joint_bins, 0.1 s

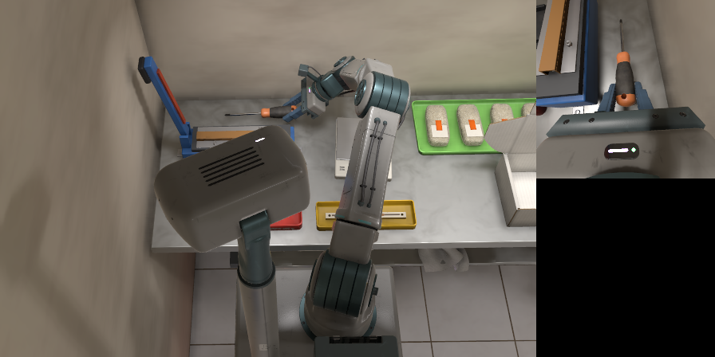R joints 17 64 20 75 34 53 60, 679 95 891, 2 70 -71, 100 -2 1, 32. Torso joints 588. Base. Camera -448 110 2315, 54 2 -84, 0 -100 -3

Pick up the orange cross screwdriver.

128 128 128 128 128 128 128 0 128 128 128 128
